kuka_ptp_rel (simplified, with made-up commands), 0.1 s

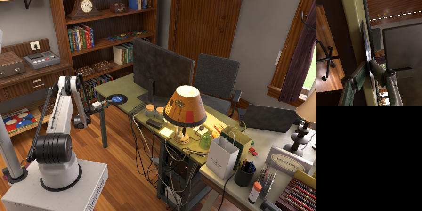R joints -18 80 159 -91 53 0, 890 75 3, 82 -57 1, 0 1 100, 2. Torso joints 266. Base. Camera -657 -569 1096, 82 13 -56, 19 -98 5

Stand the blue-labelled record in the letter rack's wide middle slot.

PTP_REL {A1 -0.25, A2 -1.53, A3 0.01, A4 0.23, A5 0.50, A6 0.03}
GRIP(0.3)
